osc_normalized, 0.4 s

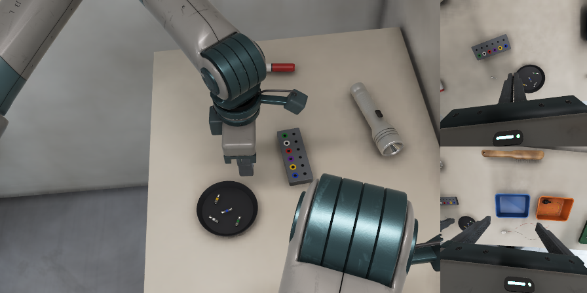R 601 50 1092, 0 0 -100, 0 -100 0, 128. L 502 363 920, 1 1 -100, 0 -100 -1, 4. Camera 550 -92 1681, -10 55 -83, 99 3 -10

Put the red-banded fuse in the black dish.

[0.000, 0.001, 0.000, 0.000, 0.000, 0.000, -1.00, -0.113, -0.092, -0.114, 0.000, 0.000, 0.000, 1.00]
